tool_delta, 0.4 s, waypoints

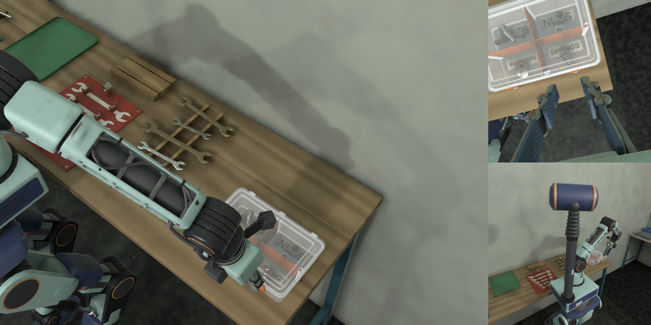R 0 926 452, 17 97 19, 77 -1 -64, 40. Base. Camera 1851, 0 79 62, 100 0 0

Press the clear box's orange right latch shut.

R513489457501499500540 B500500500
